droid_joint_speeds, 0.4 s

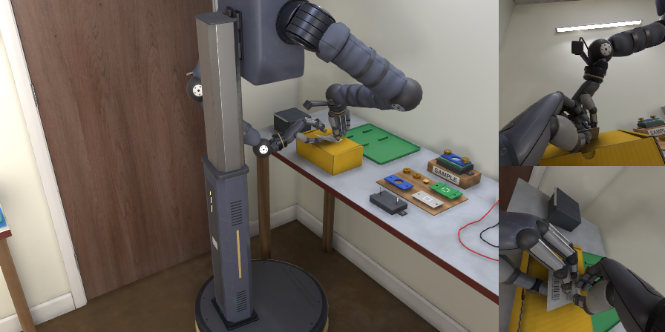R joints 52 24 -107 110 11 -55 48, 347 32 95, 14 -11 -98, 48 87 -3, 11, tips 15 33 125, 21 58 124, 4 61 125, -13 61 122, -27 63 109. L joints -33 5 -27 79 10 63 2, 283 37 114, 86 -42 -30, -41 -20 -89, 19, tips 14 -27 125, 21 -61 125, 4 -61 125, -13 -61 122, -28 -63 109. Torso joints 880. Base. Camera -636 -1386 911, 35 80 -48, 91 -42 -4

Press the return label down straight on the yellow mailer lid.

[0.00, 0.00, 0.00, 0.00, -0.01, 0.00, 0.00, 0.79, 0.000, 0.000, 0.000, 0.001, 0.004, 0.001, 0.000, 0.000, 0.000, 0.000, 0.000, 0.000, 0.000, 0.000, 0.000, -0.07, 0.00, -0.02, 0.04, -0.01, 0.03, -0.03, 0.83, 0.005, -0.008, 0.000, 0.000, 0.000, 0.000, 0.000, 0.000, 0.000, 0.000, 0.000, 0.000, 0.000, 0.000, 0.000, 0.000, 0.000, 0.000, 0.000]
